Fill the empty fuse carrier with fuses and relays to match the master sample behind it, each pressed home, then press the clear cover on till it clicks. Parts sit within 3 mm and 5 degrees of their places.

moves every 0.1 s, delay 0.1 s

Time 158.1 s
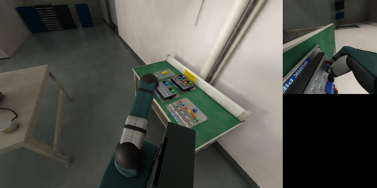C546 R544685468558574532460491591000t515540623i517554626m506545563e510588362 E432546

hold
hold
R502507498t505520492i505475488
R502509498t505521491i505474487
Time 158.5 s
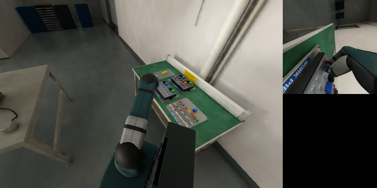C546 R544685468559574532460491591000t514540623i516554626m506545563e510588362 E432546

R502510497
R502511497i505475488
R503513497
R503513496
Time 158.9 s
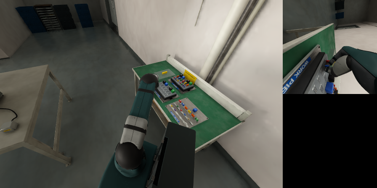C546 R545686468559574533460491591000t514541623i516555626m506545563e510589363 E432546

R503513496t504521491i505474488
hold
hold
hold
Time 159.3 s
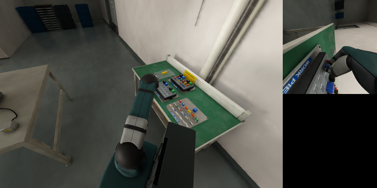C546 R545686468559574533460491591000t514541623i516555626m506545562e510589363 E432546

hold
R501505499t502510496i503486495
R500500500t500499500i500499500
R500499500t500498500i500502500
Rt500497500i499504500
R501497500499500500500
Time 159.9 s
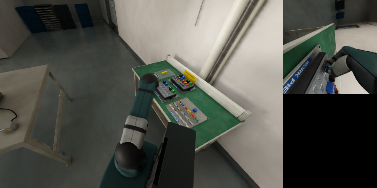C546 R544686468558575532460492591000t514539623i516557627m506545562e510588362 E432546

R501495500t500498500
R501493498t500501500i499502499m500500501
R501493497t500499500i499501499m500500502
R502495495t501499501m500497504
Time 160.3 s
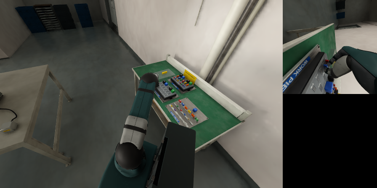C546 R544684467558575531460493592000t514538623i516560626m506545563e510586361 E432546

R503499494t501498501i500499500m500498505
R502503496500500500500t501498501i500499500m500497505
R501505498m500500507
R501507499500500500500
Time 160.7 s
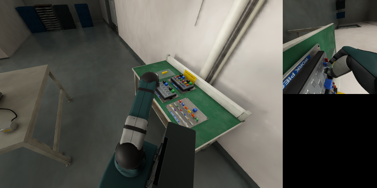C546 R545684466559575531461493592000t515536624i516560626m507542568e510585361 E432546

R501508498
R501508498
Ri500498500
R501507499
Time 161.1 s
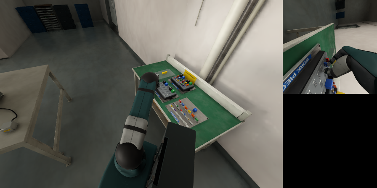C546 R545684466559574532461492592001t515535624i515561626m507543573e510586361 E432546

Ri500497499
hold
Ri501497499
R501506499
